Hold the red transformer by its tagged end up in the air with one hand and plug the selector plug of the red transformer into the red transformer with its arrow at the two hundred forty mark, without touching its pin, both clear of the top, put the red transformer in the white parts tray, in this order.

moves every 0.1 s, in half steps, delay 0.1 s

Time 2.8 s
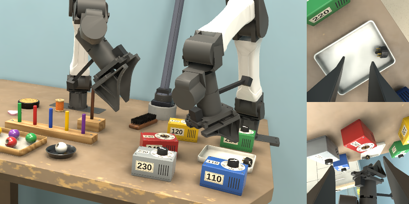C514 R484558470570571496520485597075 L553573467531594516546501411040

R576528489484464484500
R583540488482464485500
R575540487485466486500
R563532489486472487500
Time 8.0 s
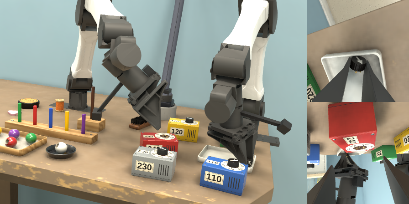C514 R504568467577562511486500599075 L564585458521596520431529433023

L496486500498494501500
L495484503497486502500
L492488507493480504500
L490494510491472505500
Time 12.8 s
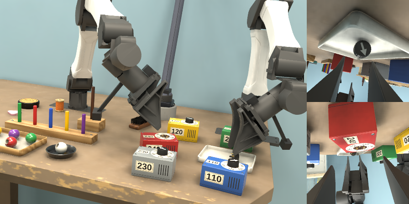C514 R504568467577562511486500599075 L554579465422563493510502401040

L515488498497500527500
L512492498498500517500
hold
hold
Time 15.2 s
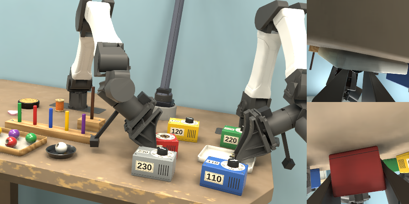C514 R504584467579559516486493599060 L558585465413549494507500400023

hold
hold
hold
hold
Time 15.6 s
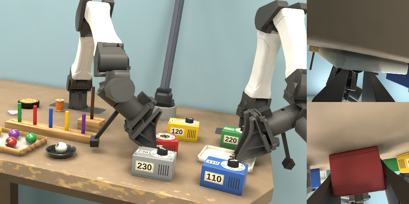C514 R504584467579559516486493599060 L558585465413549494507500400023

R504480500500498496500 L498488501504498500500
R509460495498500492500 L498472504509498500500
R517438493497504490500 L499454503517494497500
R524422489496510489500 L499444503528490496500
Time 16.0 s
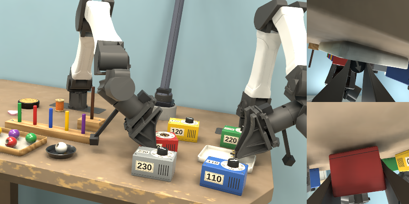C514 R504582467579559516486492599060 L558582465413550494508503400023

R525422488494520490500 L499442503534488495500
R527430487494528490500 L497448502538486494500
R527438487493532492500 L489462501540484493500
R525442488494532494500 L484474500542482492500
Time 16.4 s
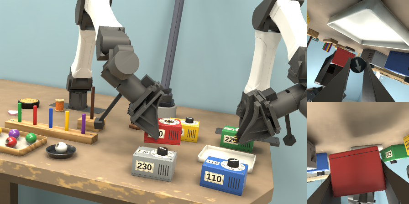C514 R506572466580560502502493600060 L557572465415553498517524404023

R524442486493532492500 L482482501542482492500
R525444483492530493500 L482484501542482492500
R524448482491524492500 L480484502541480491500
R522452483491518492500 L481482499540480489500
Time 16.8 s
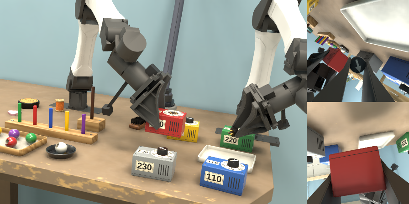C514 R507566465577562485525493596060 L554568465418557503529547417023

L481484499538480490500
R519466485488502491500 L480484497538480490500
R519470485487498489500 L480482497538478490500
L480482497537478488500
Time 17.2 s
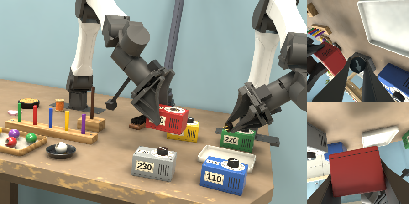C514 R508565465575564480532492594060 L550565464421561507543563435023

L481482499537476488500
L481482499539476487500
L479484500537476488500
L478484498536476486500
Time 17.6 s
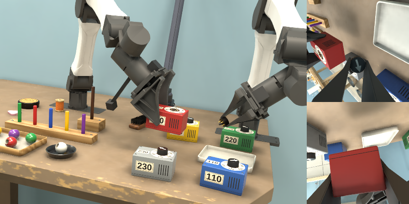C514 R508565465575563480532492594060 L546561464424565510556572459023

L481484499536474486500
L482484496536474486500
L480484497533474486500
L480484497533474486500
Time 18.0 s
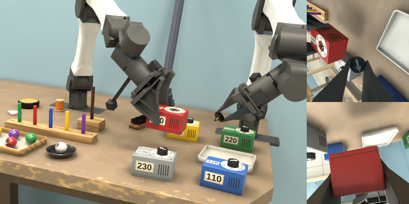C514 R508565465575563480532492594060 L542558463428568513567573485023

L480484497533472486500
L481484499533472486500
L480484497531472485500
L480484497531470485500
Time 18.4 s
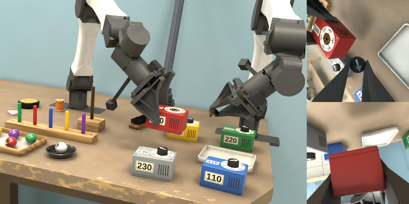C514 R508565465575563480532492594060 L538555463432572515573567512023

L478482498531470485500
L478482498531470485500
L478482498529470486500
L478482498528468484500
